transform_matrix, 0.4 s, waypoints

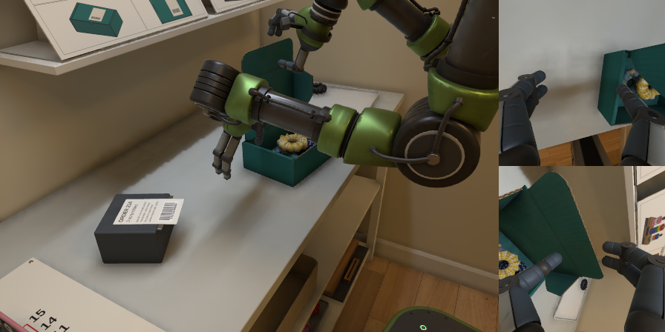R 576 27 1057, 87 -7 -50, 46 -26 85, 55, tips 0 -37 135, 12 36 136, -12 36 136. L 525 215 874, 27 -19 -94, 3 -98 20, 105, tips 0 62 145, 12 -60 147, -12 -60 147. Base. Camera -5 747 1289, 59 -62 -51, -74 -67 -4
right matrix: 0.188 0.464 0.866 0.576 0.963 -0.262 -0.069 0.027 0.195 0.846 -0.496 1.057; gripper: 0.055; thumb: 0.000 -0.037 0.135; index: 0.012 0.036 0.136; middle: -0.012 0.036 0.136
left matrix: 0.963 0.028 0.269 0.525 0.081 -0.979 -0.188 0.215 0.258 0.203 -0.945 0.874; gripper: 0.105; thumb: 0.000 0.062 0.145; index: 0.012 -0.060 0.147; middle: -0.012 -0.060 0.147
base: 0.000 0.000 0.000

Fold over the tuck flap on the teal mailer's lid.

right matrix: -0.040 0.439 0.898 0.599 0.999 0.019 0.035 0.028 -0.002 0.898 -0.439 1.050; middle: -0.012 0.036 0.135
left matrix: 0.963 0.028 0.269 0.525 0.081 -0.979 -0.187 0.215 0.258 0.202 -0.945 0.874; thumb: 0.000 0.061 0.145; index: 0.012 -0.061 0.147; middle: -0.012 -0.061 0.147
